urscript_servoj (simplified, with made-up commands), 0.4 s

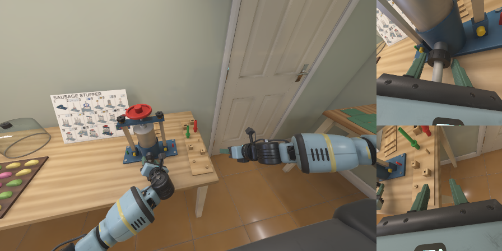R joints 115 66 -123 118 24 -30 91, 525 -283 873, 67 28 -69, 14 -96 -26, 44. L joints 53 11 -62 88 -35 -83 38, 585 98 816, 87 33 -38, 0 -75 -66, 56. Torso joints 442. Base. Head -12 40. Camera 177 -17 1364, 75 -16 -64, -21 -98 0
right: servoj([1.9986, 1.1556, -2.1543, 2.0621, 0.4149, -0.5301, 1.5931])
right: rq_move(153)
left: servoj([0.9334, 0.1863, -1.0875, 1.5285, -0.6098, -1.4406, 0.6593])
left: rq_move(125)
set_torso([0.442])
set_base([0.000, 0.000, 0.0000])
set_head([-0.2078, 0.6971])

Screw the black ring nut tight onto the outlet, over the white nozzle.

right: servoj([1.9993, 1.1557, -2.1543, 2.0628, 0.4155, -0.5311, 1.5929])
left: servoj([0.8106, 0.2802, -0.8789, 1.7118, -0.3797, -1.1588, 0.9553])
set_base([0.000, 0.000, 0.0001])
set_head([-0.2096, 0.6961])
